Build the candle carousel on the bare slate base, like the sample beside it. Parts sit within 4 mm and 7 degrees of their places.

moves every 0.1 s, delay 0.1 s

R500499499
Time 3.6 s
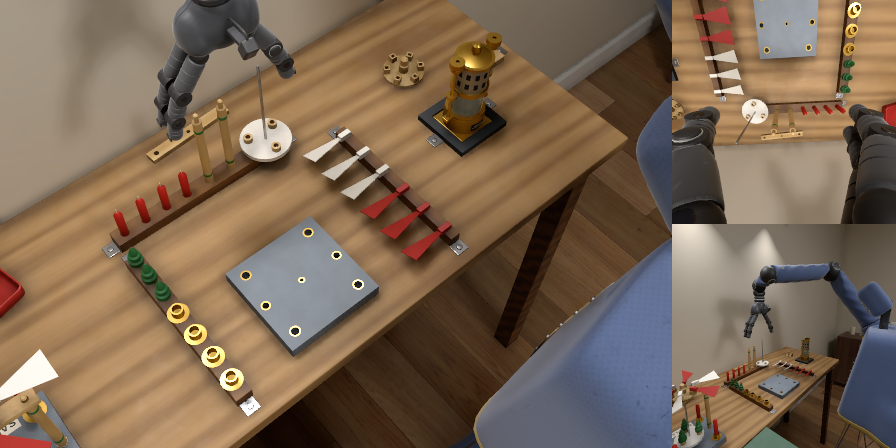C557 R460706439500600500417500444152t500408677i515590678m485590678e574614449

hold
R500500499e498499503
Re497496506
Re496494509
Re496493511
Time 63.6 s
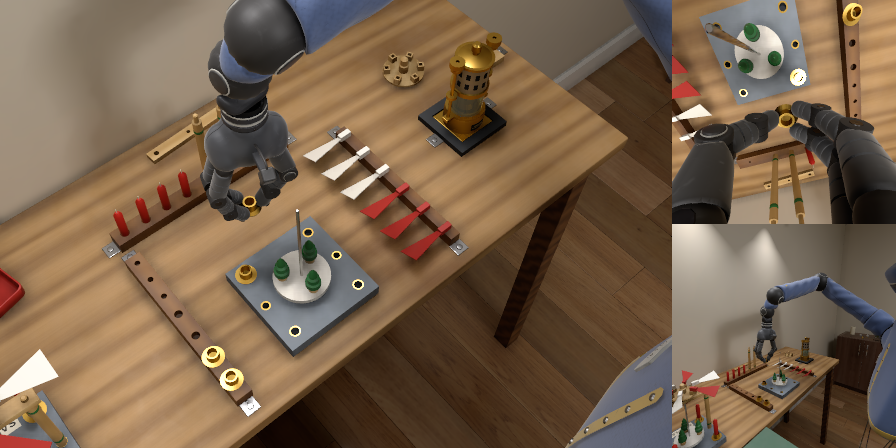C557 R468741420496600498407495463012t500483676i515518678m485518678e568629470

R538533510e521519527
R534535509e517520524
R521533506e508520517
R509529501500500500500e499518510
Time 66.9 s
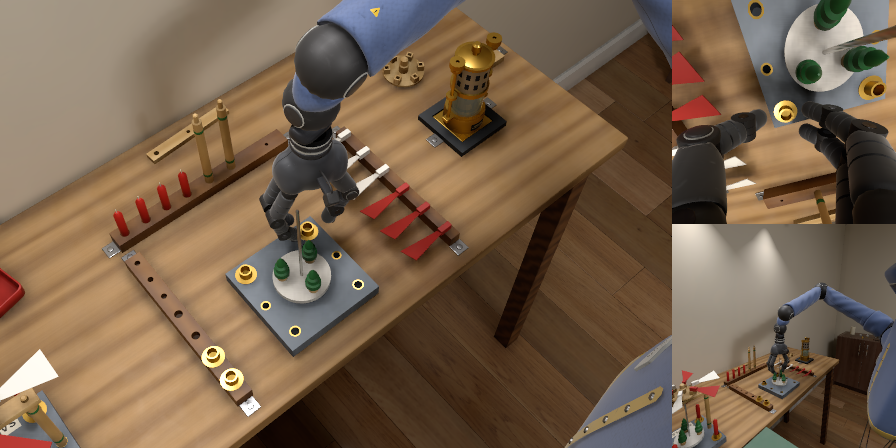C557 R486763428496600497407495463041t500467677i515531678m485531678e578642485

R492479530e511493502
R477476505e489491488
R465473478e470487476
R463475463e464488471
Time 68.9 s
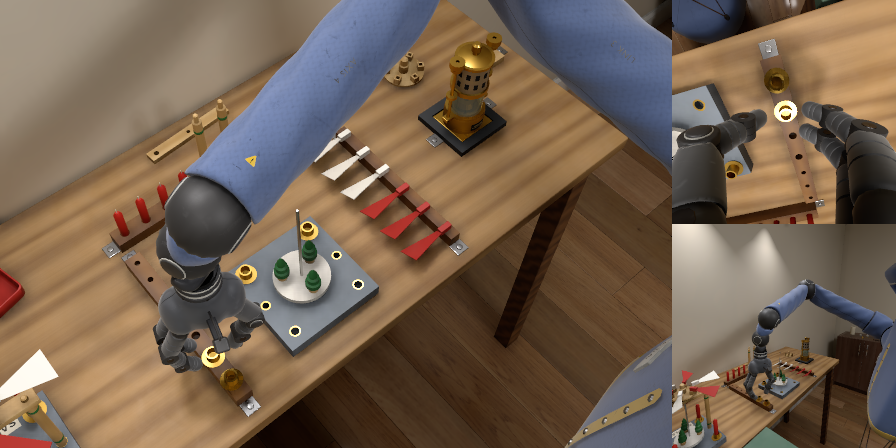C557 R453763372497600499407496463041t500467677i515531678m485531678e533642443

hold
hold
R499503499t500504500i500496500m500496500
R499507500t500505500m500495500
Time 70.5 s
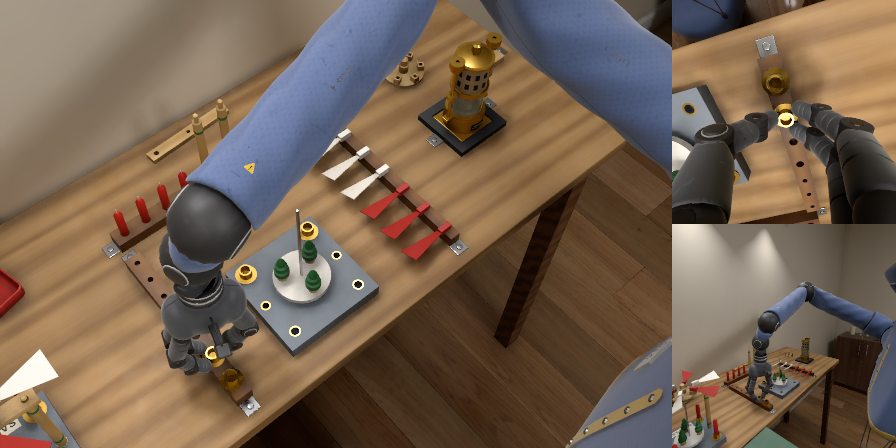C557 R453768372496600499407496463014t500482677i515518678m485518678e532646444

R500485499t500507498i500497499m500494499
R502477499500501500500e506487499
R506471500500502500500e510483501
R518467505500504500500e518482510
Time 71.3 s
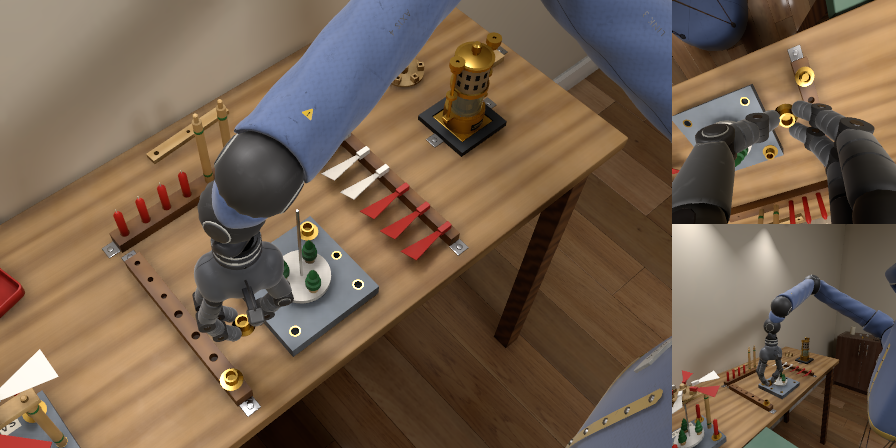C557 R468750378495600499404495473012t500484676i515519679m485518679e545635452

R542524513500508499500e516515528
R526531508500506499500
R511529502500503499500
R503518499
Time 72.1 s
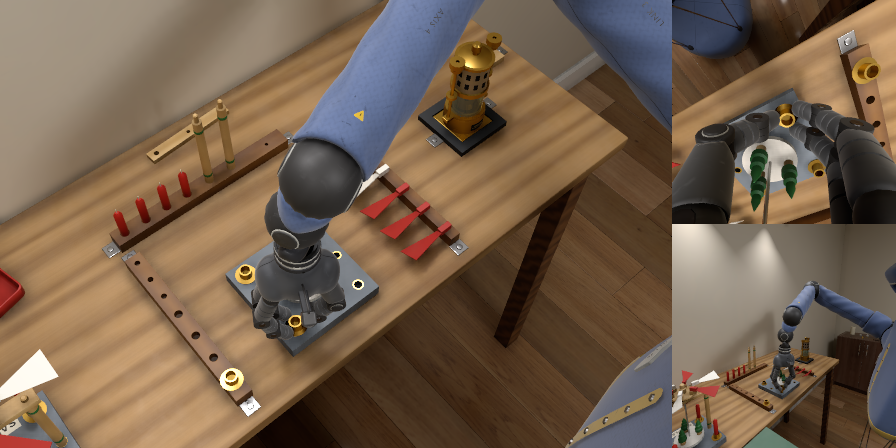C557 R483764383496600499402496483012t500484676i515519679m485518679e551642465

hold
R499500499502500502500
R499500499503500504500
R500500498502500504500
hold
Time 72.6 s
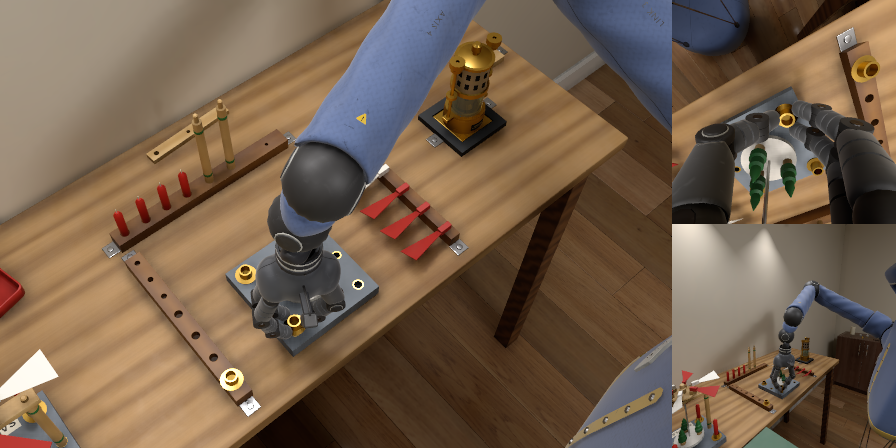C557 R483764383493600501402493483012t500484676i515519679m485518679e550642464

R500501499
R500503499
R500505499
R500506499
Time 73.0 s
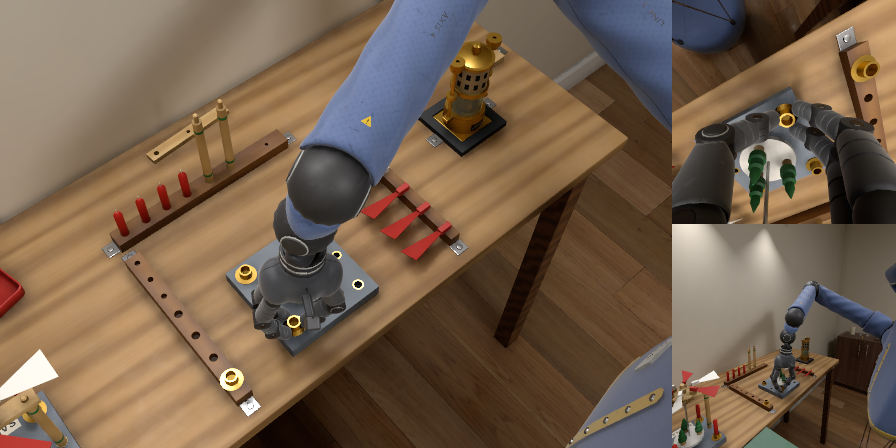C557 R483765383491600502402492483012t500484676i515519679m485518679e550642464

R500507499
R500507499e497503498
R500504499e498501498
Re500502501
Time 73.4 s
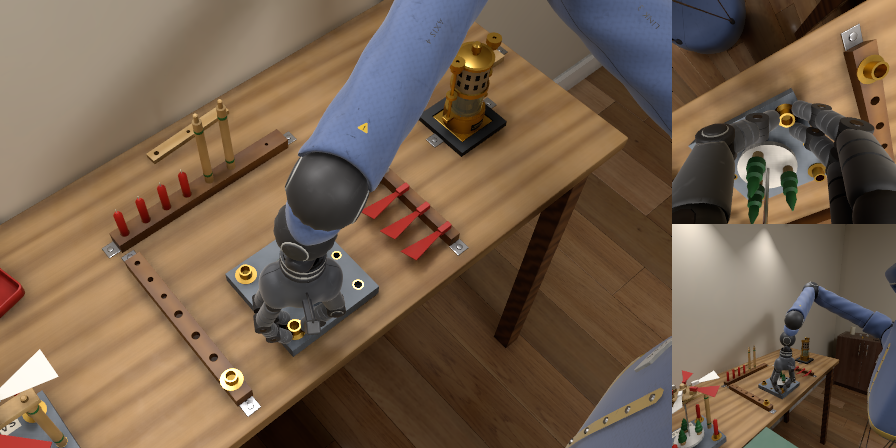C557 R483768383491600502402492483012t500484676i515519679m485518679e549644464

hold
hold
Rt500503499m500495498
Rt500499500i500500499m500499498
Rt500490500i500507499m500507498
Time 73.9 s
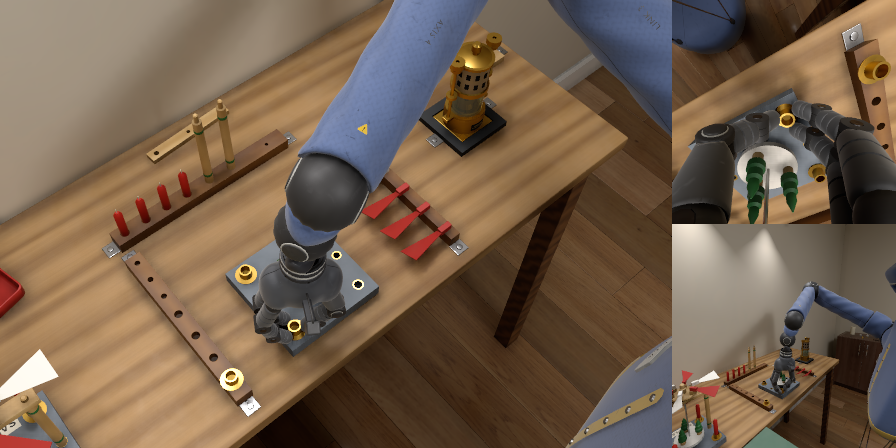C557 R483768383491600502402492483012t500484676i515519679m485518679e549643464

Rt500484501i500512500m500513499
Rt500483501i500511500m500513500
Rt500484501
Rt500486501m500503500
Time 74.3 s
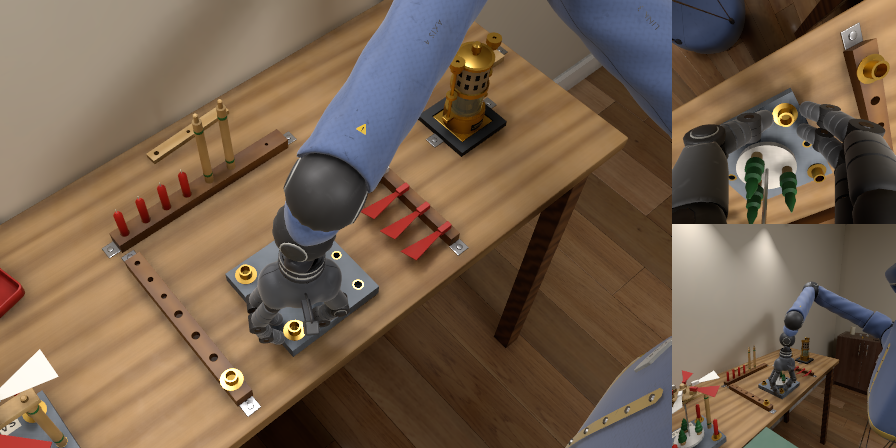C557 R482768383491600502402492483033t500474675i515529678m485529678e549643464

Rt500488502
R501498498t500490502
R501487498500498500500
R499475497500494500500t500494502
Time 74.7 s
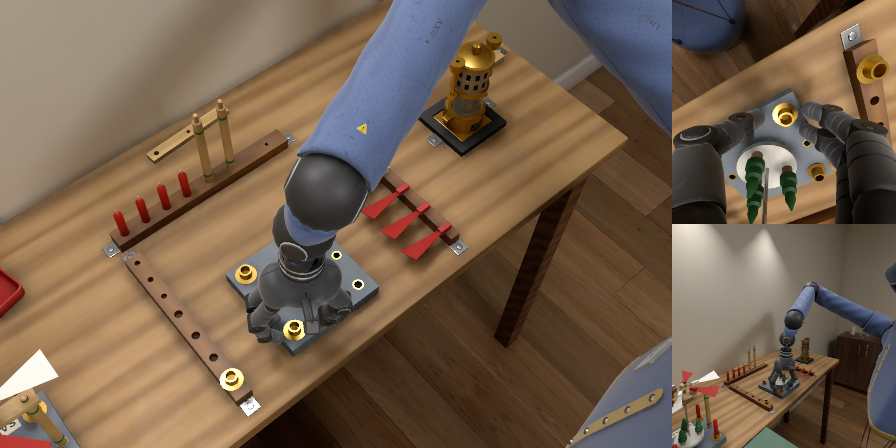C557 R482767383491600502402492483045t500463677i515531678m485531678e549643464

R489465489500484499500t500503500
R478464480500475498500t500507499e495478479
R468472471500469498500t500507499e484481469
R463485467500468498500e476490465
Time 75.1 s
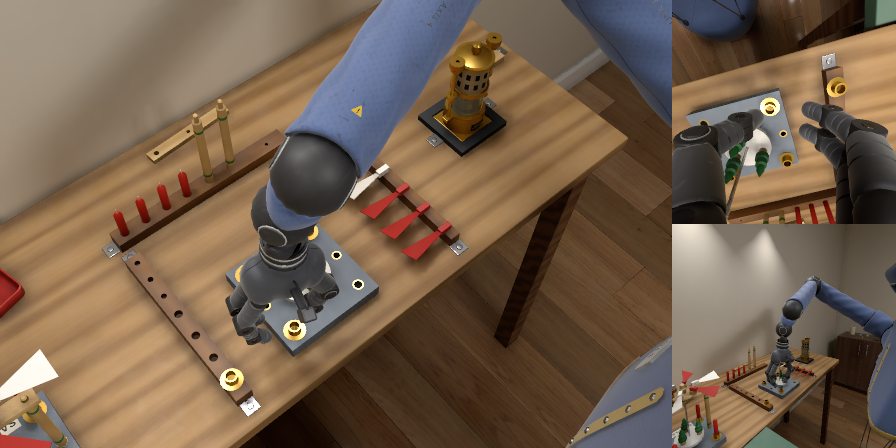C557 R476753378493600499410493456044t500465677i515531678m485531678e550636459

R462503467499468498500e470501464
R466518471499470498500t500501500e469509466
R479527481500477499500
R491527491500485500500
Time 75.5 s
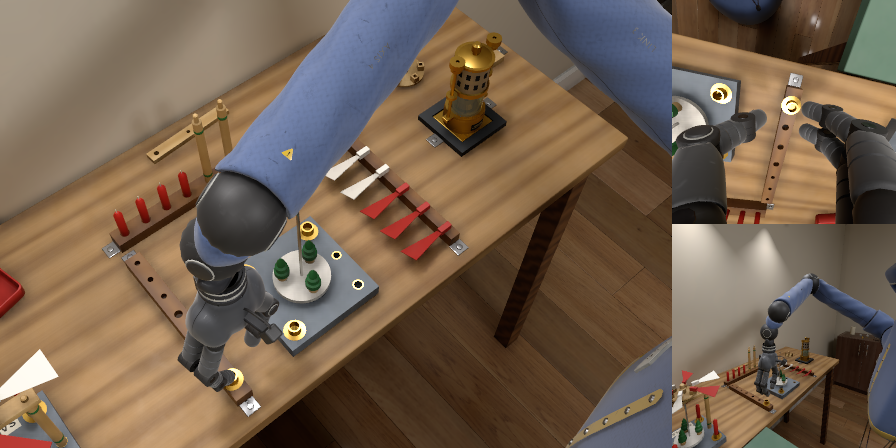C557 R461757364498600497438496421041t500467676i515531678m485531678e538634443

R499517498500492501500
hold
hold
hold
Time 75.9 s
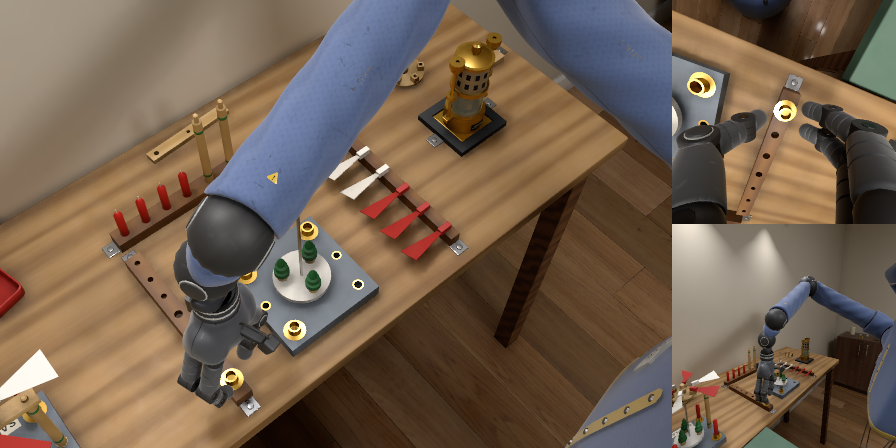C557 R460763364498600497447496415041t500467676i515531678m485531678e534638440

R500503499t500504500i500496500m500496500
R500507500t500505500i500495500m500495500
R500509500
R501508500t500505500i500495500m500495500
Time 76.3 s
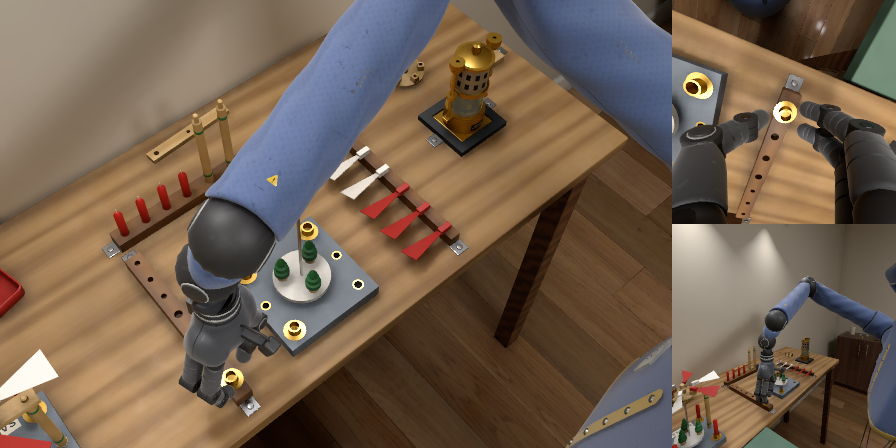C557 R460765364498600497447496415034t500471676i515527678m485527678e534639441

R501506499t500505500i500495500m500495500
R501504499t500505500i500495500
Rt500505500i500495500m500495500
R500500499t500505500i500495500m500495500
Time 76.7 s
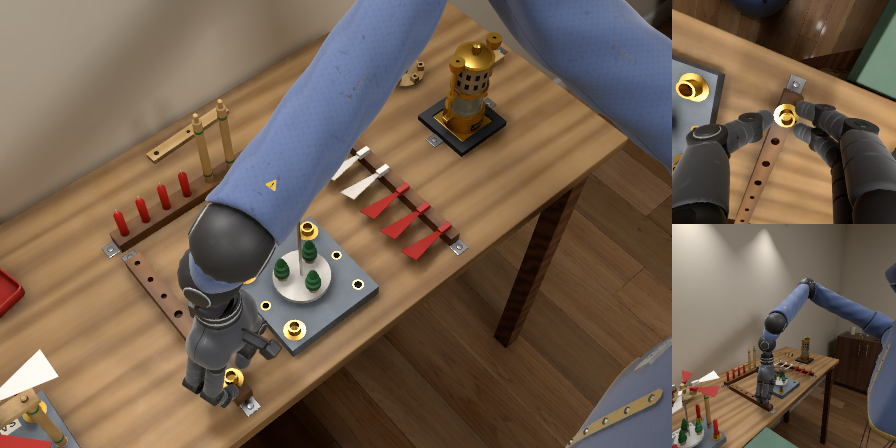C557 R460768364498600497447496415023t500477676i515522678m485522678e533641441

Rt500505500i500495500
Rt500505500i500495500m500495500
Rt500505500i500500499m500501500
Rt500499500i500499500m500499500
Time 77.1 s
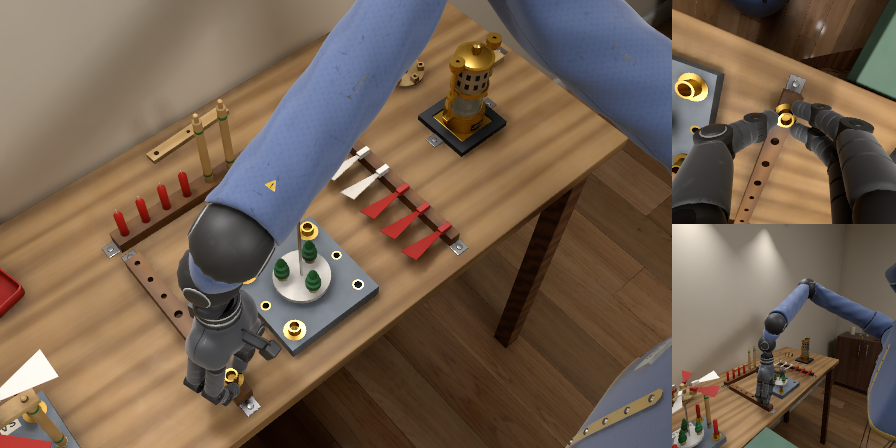C557 R460768364498600496447496415014t500482677i515518678m485518678e533641441

R501499499t500502499i500497499m500497499
R501493499t500503498i500496499
R500486499t500502499i500498499m500497499e504491498
R501478499500498500500t500502500i500498500e507485497
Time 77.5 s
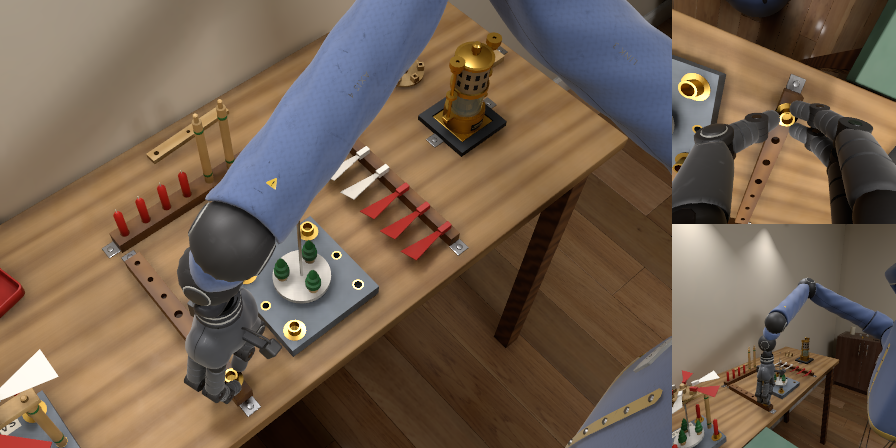C557 R460766364498600497447496416010t500484676i515516677m485517678e533640441

R504473499500495500500m500499500
R516471502500490500500
R530472505500485500500t500503501i500496501m500496501
R539475508500482500500t500503501
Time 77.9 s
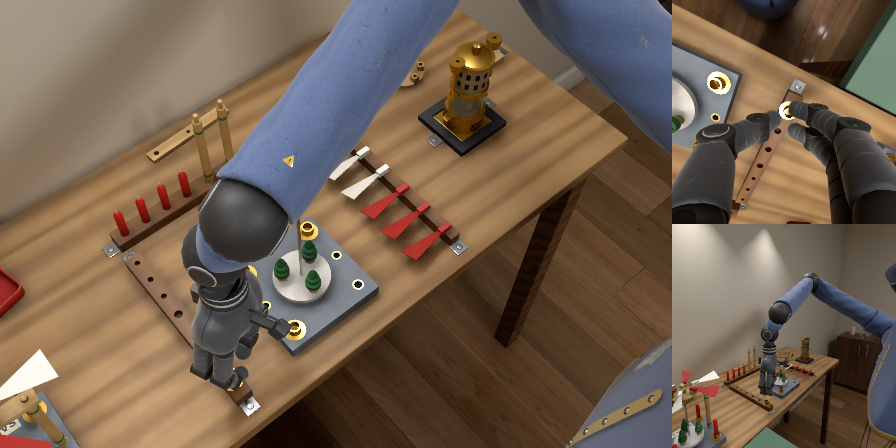C557 R465755365498600496456496410007t500485676i515515678m485516678e538633442

R543479511500482500500t500504500i500495500m500496500e531479519
R543483513500481499500t500505500i500494500m500494500e532481519
R540486516500481499500m500494500e532484520
R537491519500481499500t500501500i500499500m500499500
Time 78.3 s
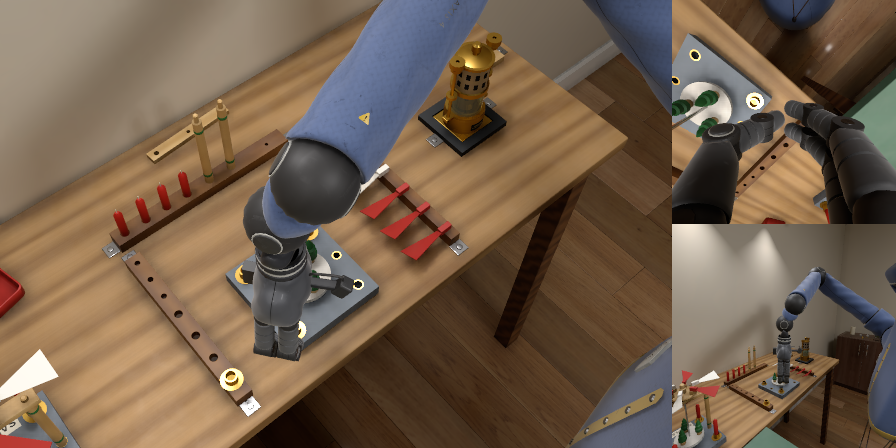C557 R483747370498600496482496402000t500490677i515509678m485510678e552623450

R534495523500481499500t500504499i500497499m500497499
R530501528500481499500t500505498i500496498m500497498
R525506532500482499500i500495498m500496498e527499522
R521513537500482499500i500496499m500497499
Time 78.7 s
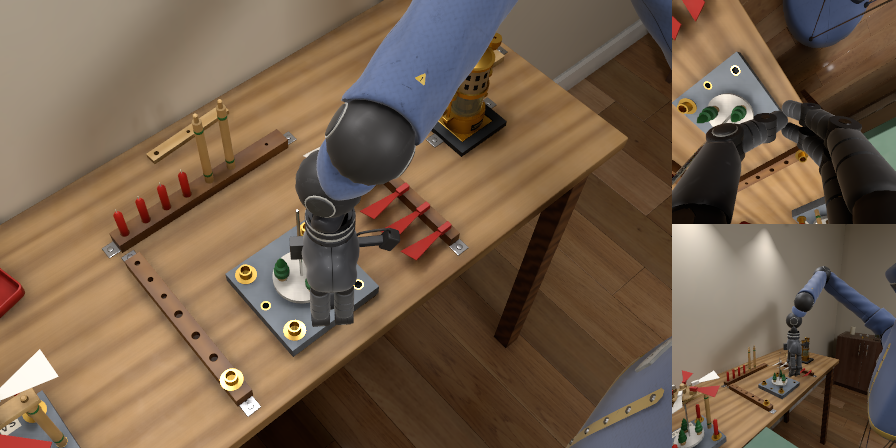C557 R496746382499600496511496401000t500493676i515507678m485507678e565620460

R517518541501481500500t500501500i500498500m500499500
R514522540501482500500
R511524534500483500500i500499499e514512519
R507526520500487499500t500501499i500499499
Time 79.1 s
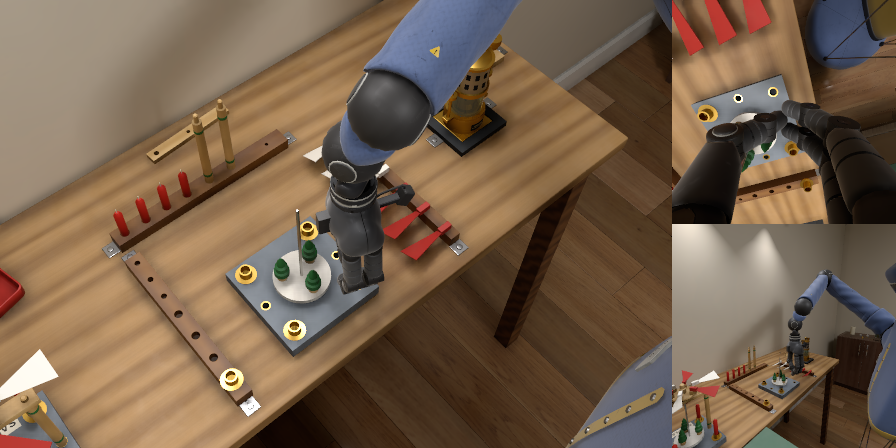C557 R503755400500600496537496407000t500493676i515506678m485507678e576623471

R503525508501492500500
R501516500501496500500
R501505499t500502499i500498499
hold
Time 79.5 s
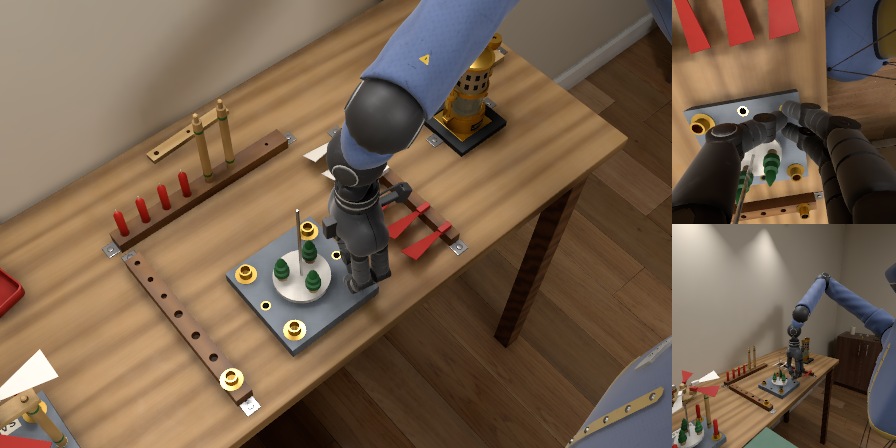C557 R504764404501600496547496412000t500493676i515506678m485507678e575627474

hold
hold
hold
R499499498
R499498498
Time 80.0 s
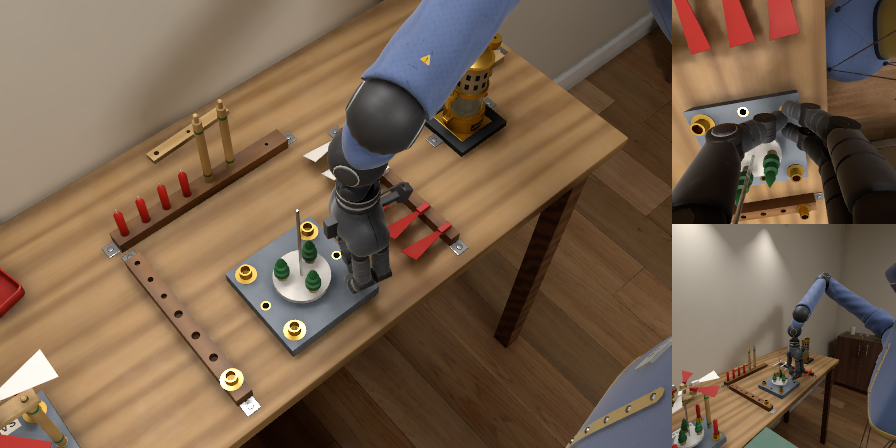C557 R505764404501600496547496412000t500493676i515506678m485507678e575627474

hold
hold
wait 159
R498488493501507500500
R495478485501515500500t500495500i500505500m500505500
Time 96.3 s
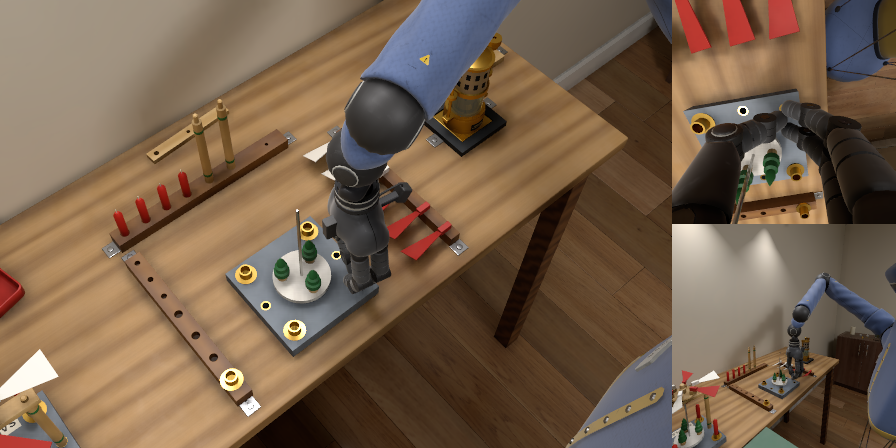C557 R504763404501600496547496412000t500493676i515506678m485507678e575627474

R491477470500520500500t500484501i500516501m500516501e490490485
R486482457500523500500t500483500i500522500m500522500e478493478
R482486450500525500500t500480500i500520500m500519500e469498474
R479489450500525500500t500487500e467501474
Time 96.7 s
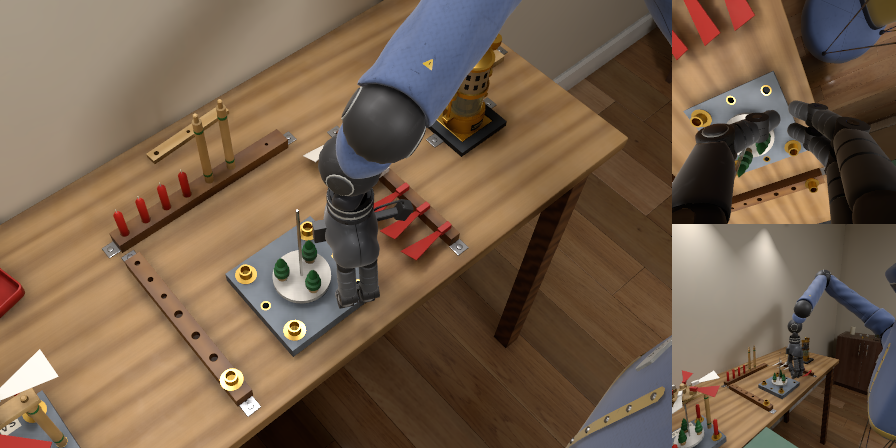C557 R501755392500600497521497402016t500481677i515518678m485519678e570623467

R477491451500526500500e466503472
R476494453500526500500e466506472
R471499455500526500500e463511471
R465505460500525500500e462515471
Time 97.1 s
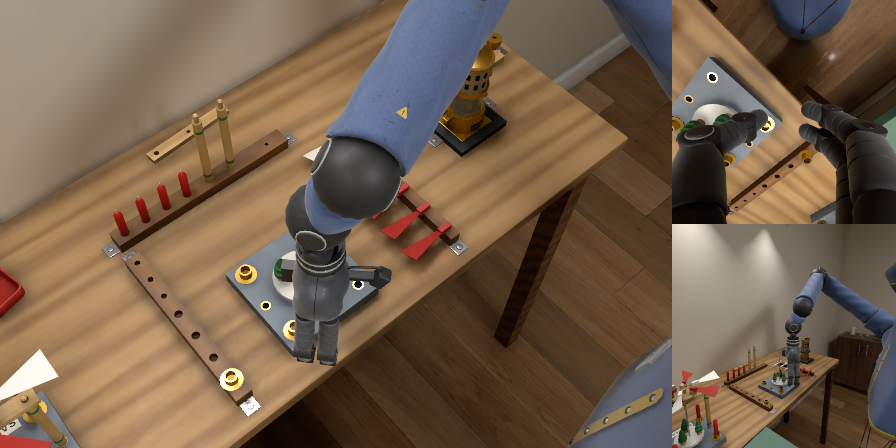C557 R491751371499600497483497402040t500468677i515530678m485530678e555623454

R458510470500523500500e464518474
R454511482500519501500e469519478
R453509500500512501500e479516487
R456508515499506501500e487514495
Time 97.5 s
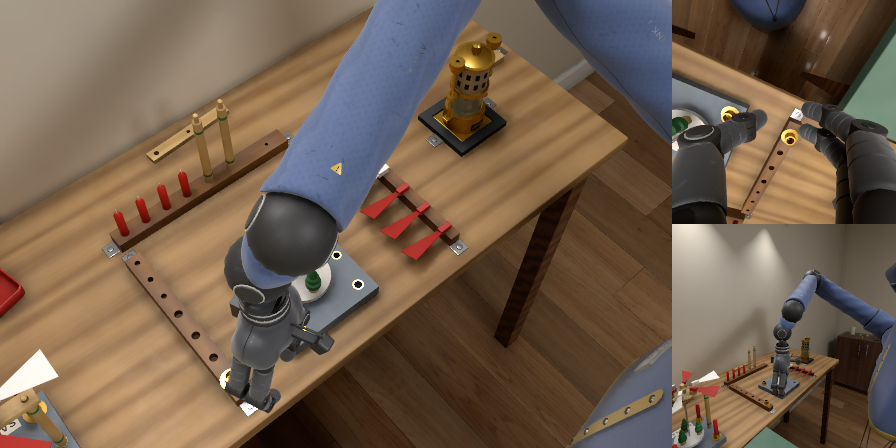C557 R474755358499600498451497413040t500468677i515531678m485531678e540630441

R470514517
R485521511500500502500
R496516504
hold
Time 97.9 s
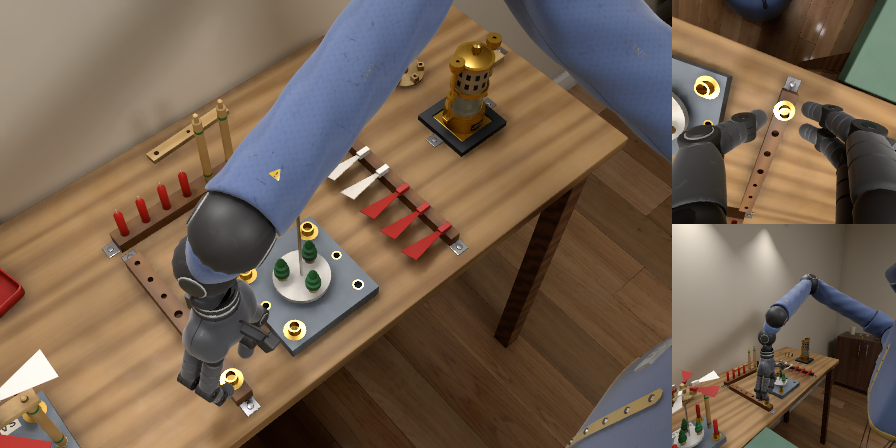C557 R461762363499600497446496416040t500468677i515531678m485531678e535636439

hold
R500499499
R500500500t500504500i500496500m500496500
R500504500t500505500
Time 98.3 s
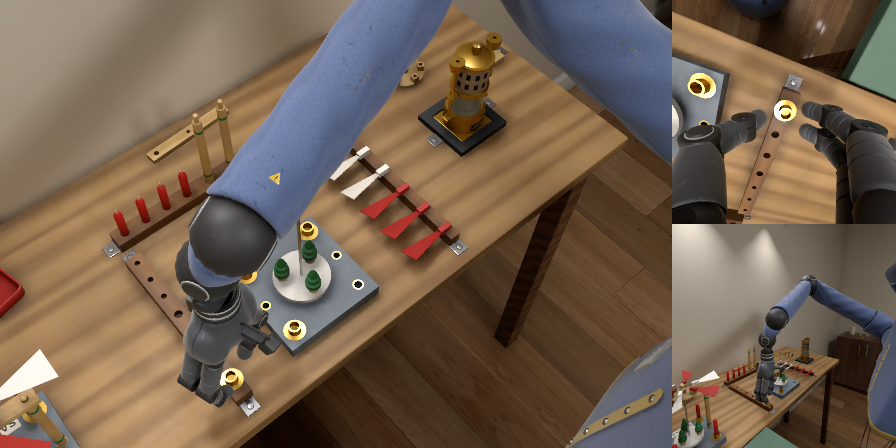C557 R460763364498600497446496416040t500468677i515531678m485531678e534637440

R501507500500499500500t500505500i500496500m500496500
R501508499t500505500i500496500m500496500
R501508499t500505500i500496500m500496500
R500506499t500505500i500496500m500496500
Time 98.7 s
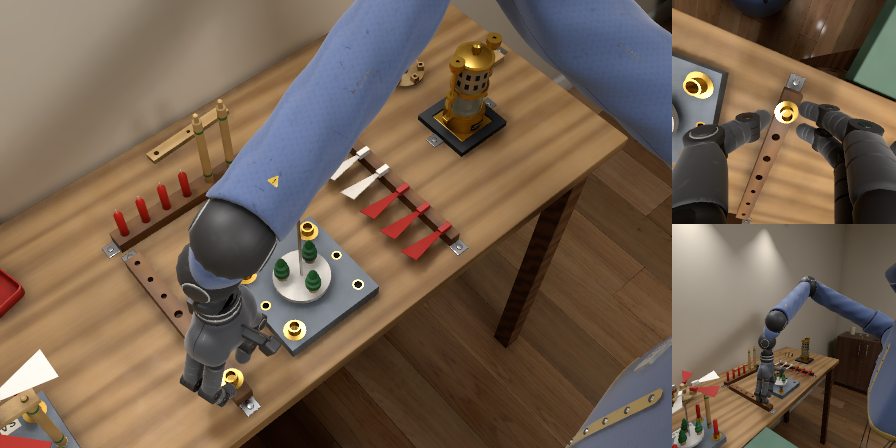C557 R460766364498600497447496415030t500473677i515526678m485526678e534638440

R500504499t500505500i500496500m500496500
Rt500505500i500496500m500496500
Rt500505500i500496500m500496500
Rt500505500i500496500m500496500
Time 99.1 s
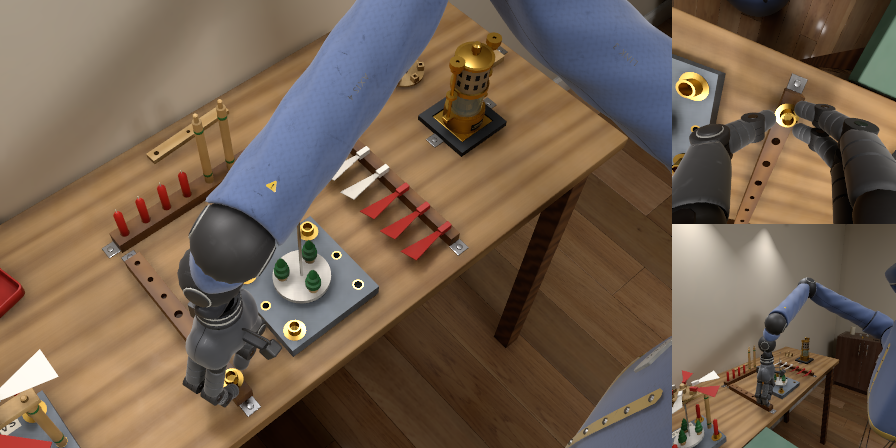C557 R460768364498600497447496415020t500479676i515522678m485522678e533640441

Rt500505500i500496500m500496500
Rt500505500i500501500m500501500
Rt500501499i500499499m500499499
Rt500504498i500496499m500496499
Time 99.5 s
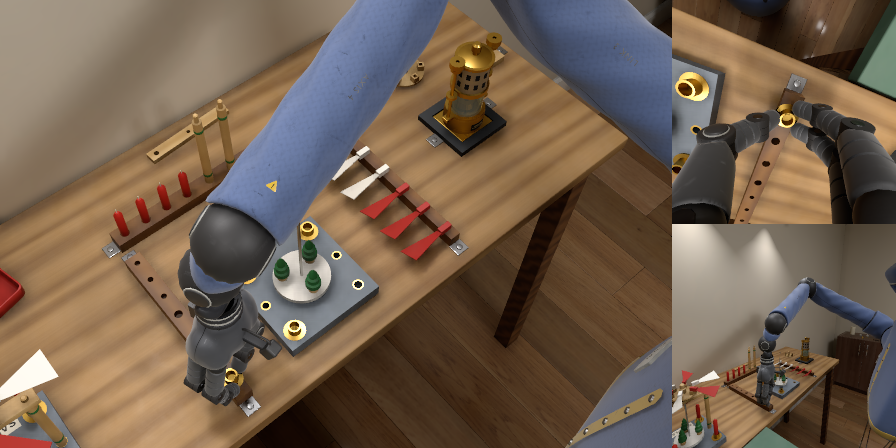C557 R460768364498600497447496415013t500484677i515520678m485520678e533640441

hold
Rm500496499
R501499499
hold
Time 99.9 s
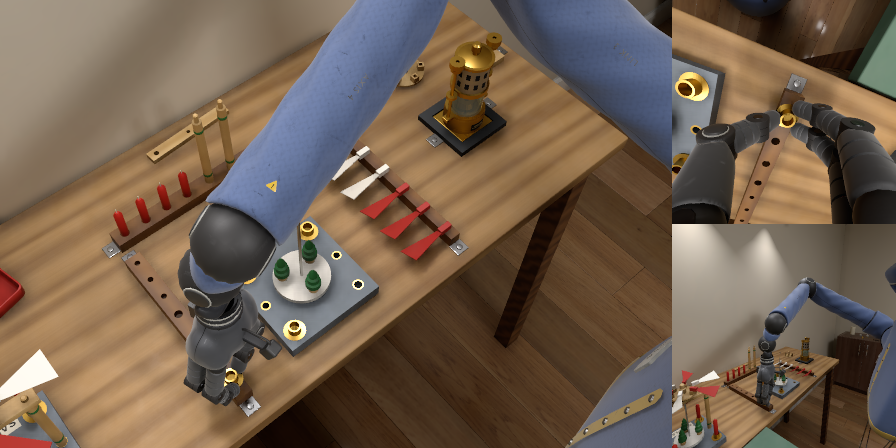C557 R460768364498600497447496415012t500485676i515520679m485520678e533640441

hold
R501493499
R501486499e504491497
R501478499500498500500
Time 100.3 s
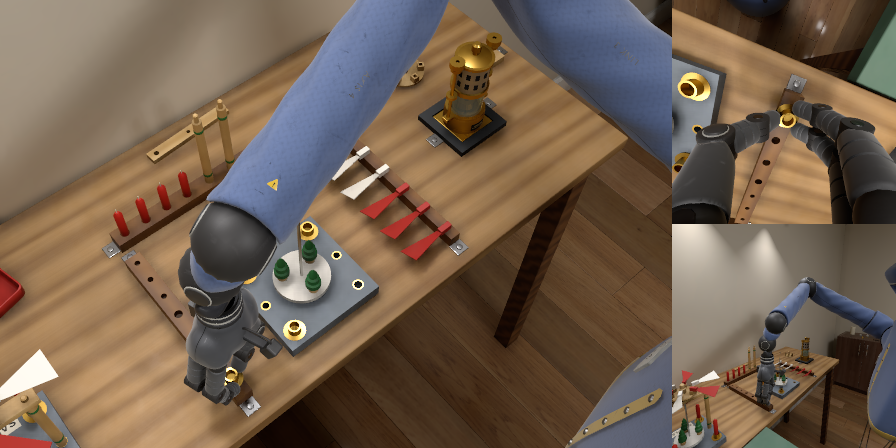C557 R461766364498600497447496415012t500485676i515520679m485520678e533639441

R504473499500495500500
R516471502500490500500
R530472505501485500500
R539475508500482499500e529476515
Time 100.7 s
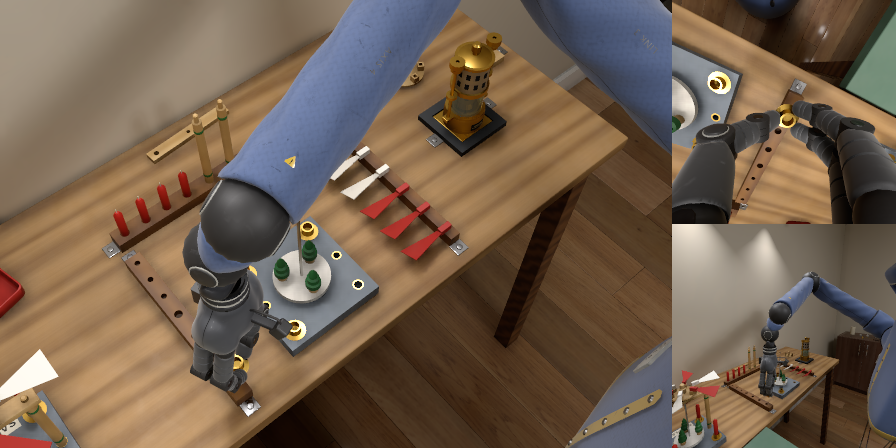C557 R465756365498600497457496410012t500485676i515519679m485520678e539632441

R543479511500482499500e531477518
R543483514500482499500e532482521
R541486517500481499500e532486521
R538491520500481499500e532489522
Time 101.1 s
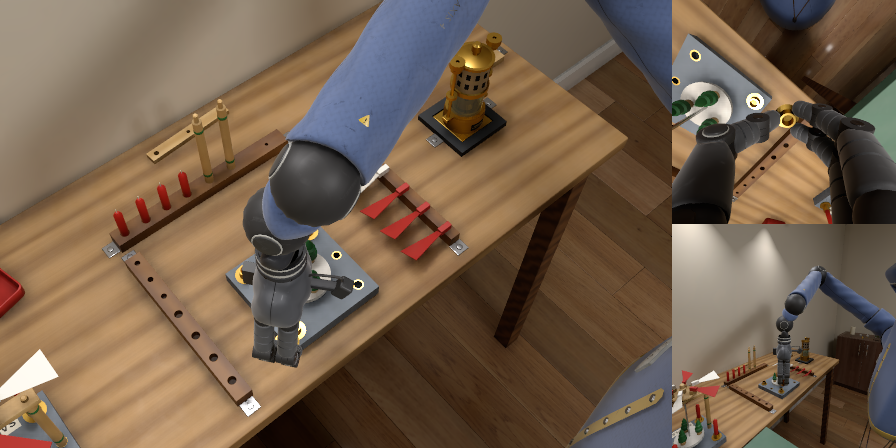C557 R483747371498600497482496402012t500485676i515519679m485520678e552622449

R534495523500482499500e530492522
R530501528500482499500e528496523
R525507532500481499500e527501524
R520513538500481499500e525506525
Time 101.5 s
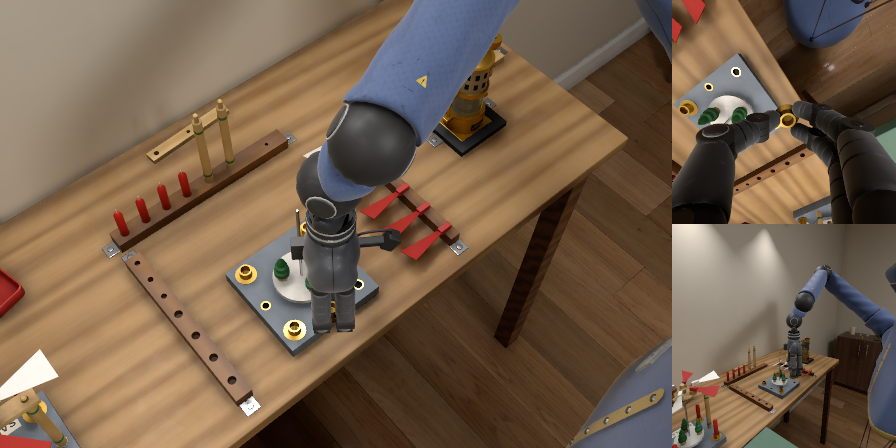C557 R497746382499600496510497401012t500485676i515519679m485520678e566618458

R517518542501482499500e522509525
R514522540501482500500e519511524
R512525534501483500500e514512521
R508526520501487500500e503514514
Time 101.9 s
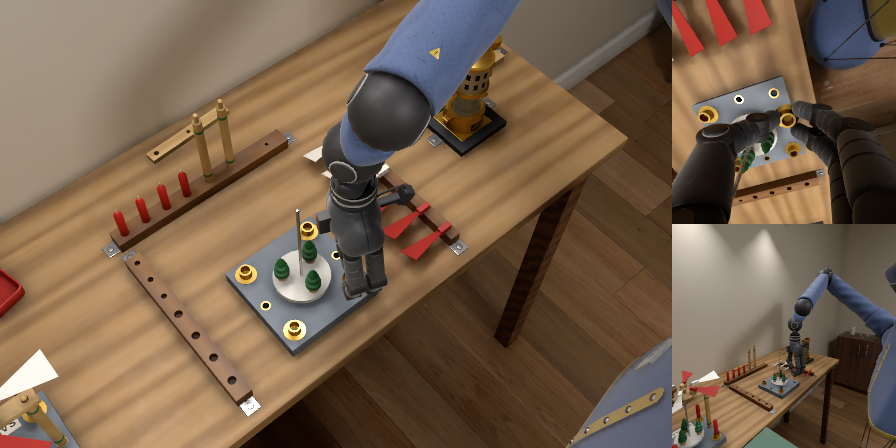C557 R504755400501600497537497407012t500485676i515519679m485520678e576621469

R503524507501492500500e494514508
R500515500e493510503
Re497504502
R500499499500500500500
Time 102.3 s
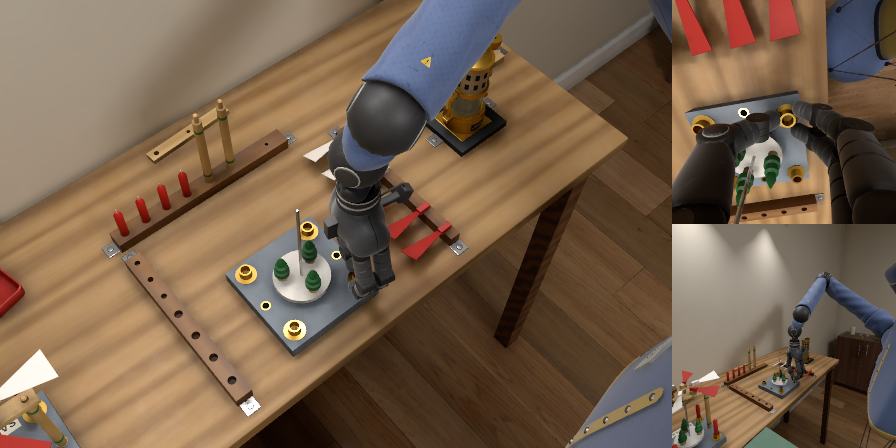C557 R505764404501600497546497411012t500485676i515519679m485520678e575626473

R501499499
hold
hold
R499499498500500498500
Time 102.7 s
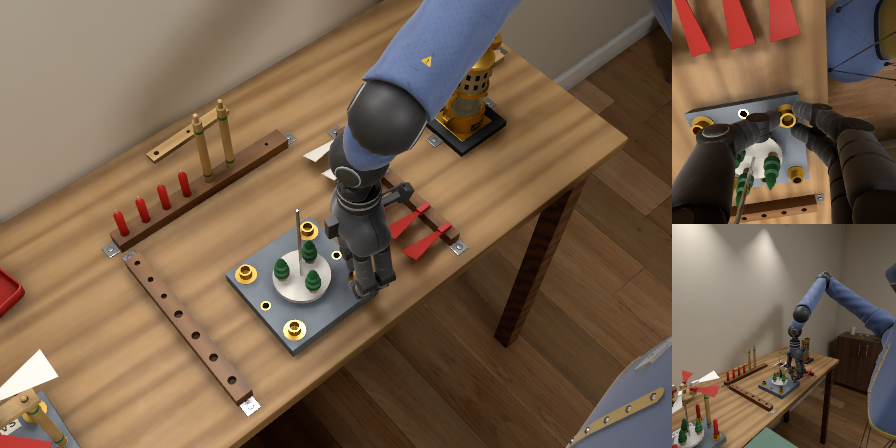C557 R505764404501600497546497411012t500485676i515519679m485520678e575626473

R498500499499500497500
R498502499
R500503499
R501504499
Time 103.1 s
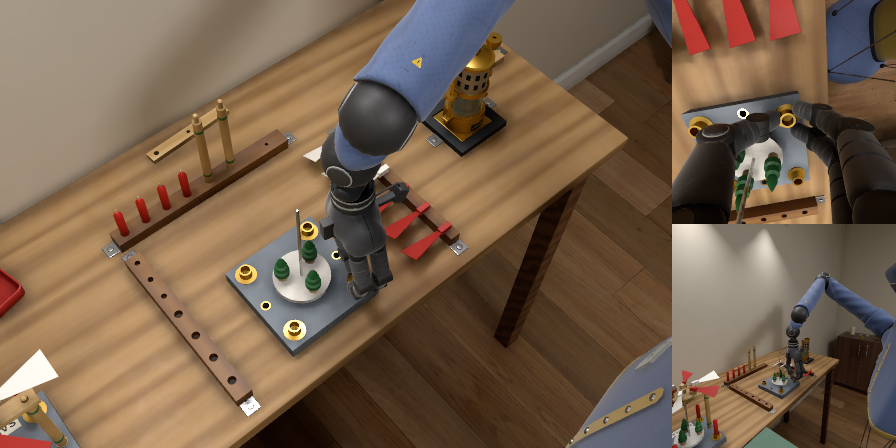C557 R504765404504600496546495412012t500485676i515519679m485520678e574627473

R500506499
R500507499
R500507499
hold
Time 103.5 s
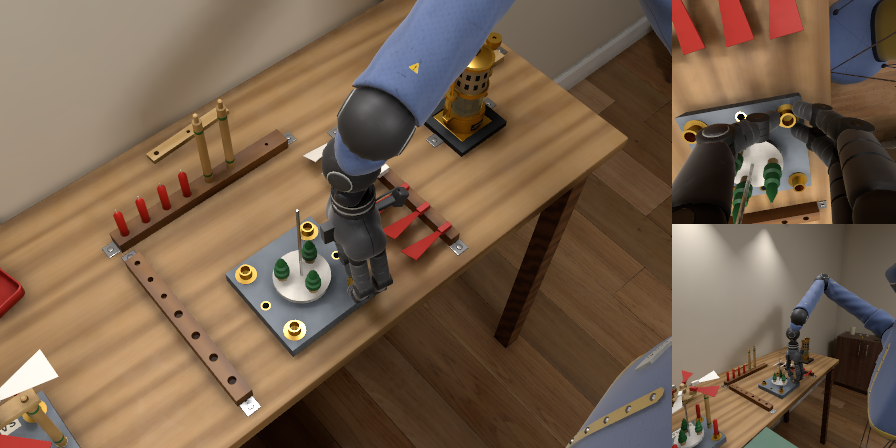C557 R505768404504600496546495412012t500485676i515519679m485520678e572629473

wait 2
R500500498t500501499i500497498m500497498
Rt500495500i500501499m500501499
Rt500488501i500506500m500506500
Rt500486501i500508500m500507500
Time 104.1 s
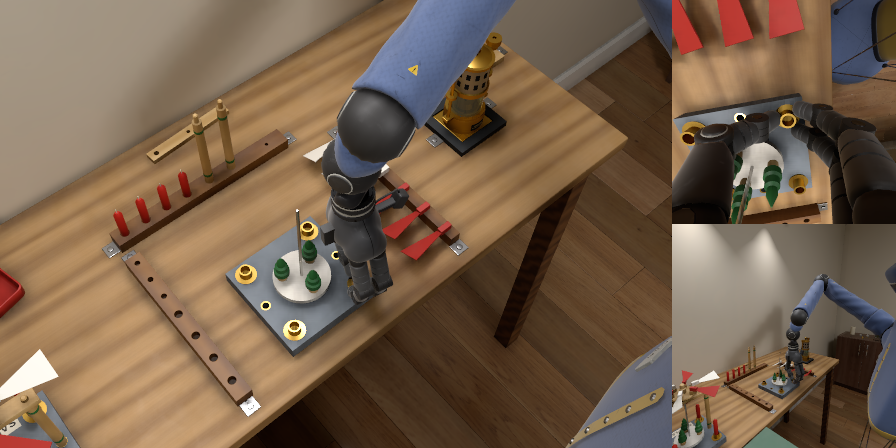C557 R505768404504600496546495411014t500484675i515520678m485520678e572630474

R500500499t500486502m500507500
Rt500488502m500503500
Rt500489502
Rt500488502
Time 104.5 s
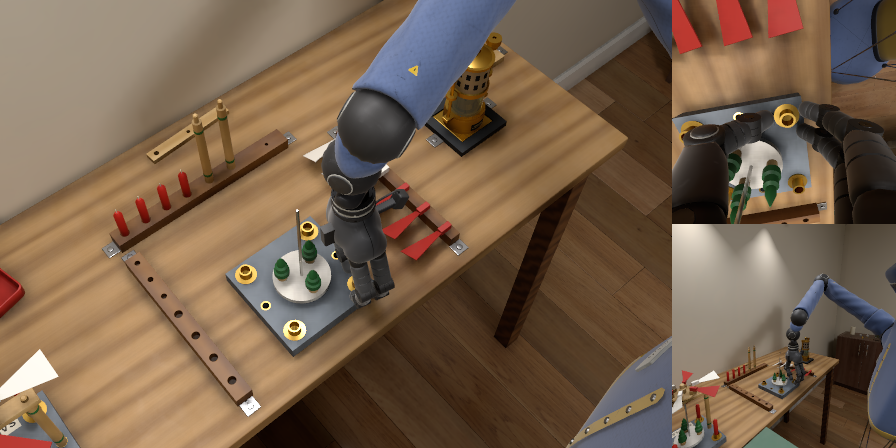C557 R505768404504600496546495412030t500475675i515527678m485527678e572630474

R500493500e503495498
R500480500t500490503e509487496
R500465498500498500500t500499501e516480495
R500453498500496500500t500505500e521475493
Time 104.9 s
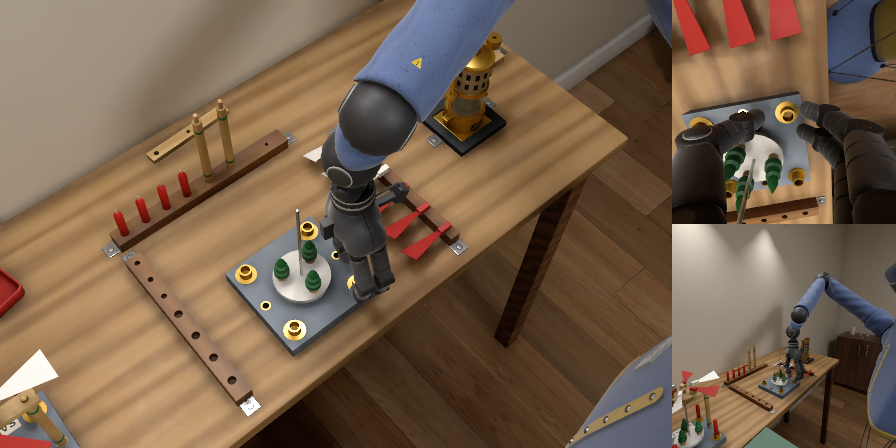C557 R504763404504600496547495412041t500464677i515528678m485527678e574627473

R501447498500496500500t500507499e524472491
R500444498500496500500e524472489
R498445499501495500500e522473487
R496446499500494500500e520474486
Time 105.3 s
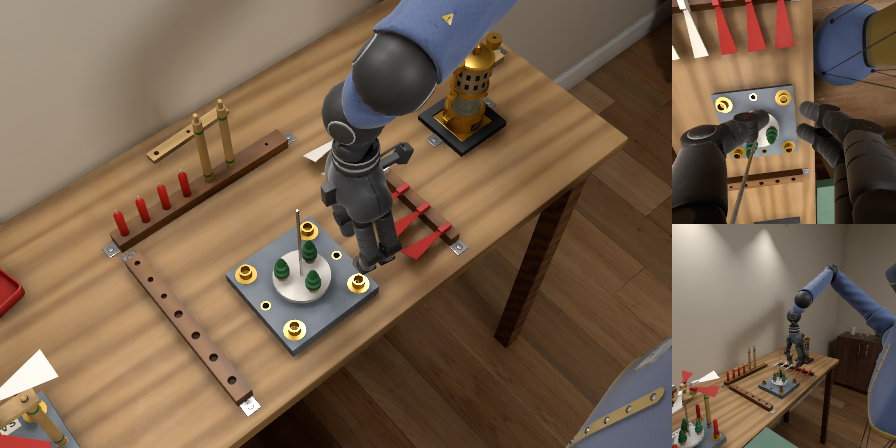C557 R505741404503600497552495415034t500470677i515528678m485527678e584614469

R489449503500494499500e514477484
R477454509501494500500e504481482
R466465513501494500500e493486480
R457478517500494500500e482493481
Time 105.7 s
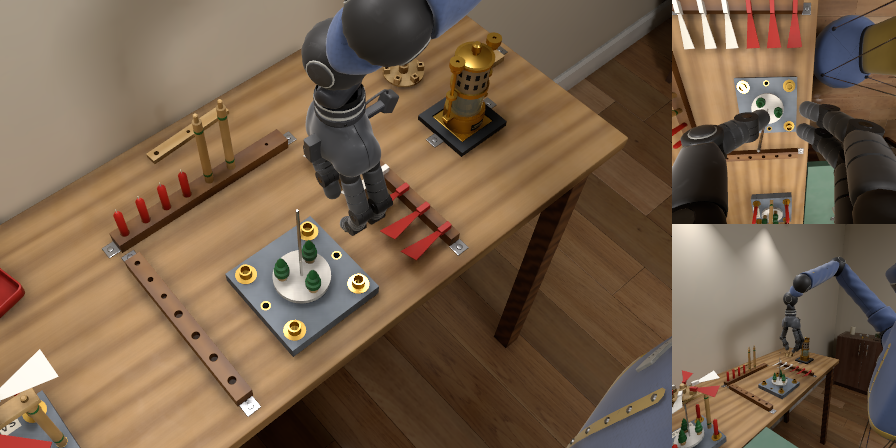C557 R498720407503600497560496420034t500471677i515528678m485527678e591604462

R452489520500495500500e473499482
R451496522501495501500e469503482
R451499522501495501500e468505482
R451500521501495501500
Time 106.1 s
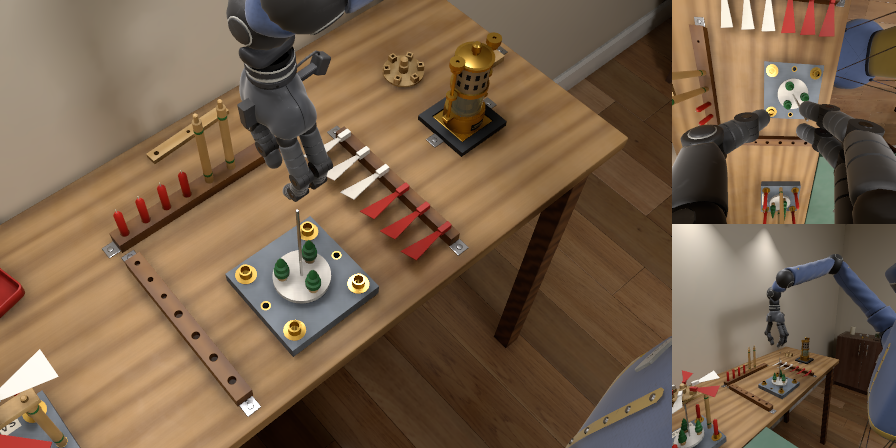C557 R477716416504600497566495425034t500471677i515528678m485527678e581602453

R451499521502495502500
R451500521502495502500
R451499522501495502500
R451500522501496501500e461513474
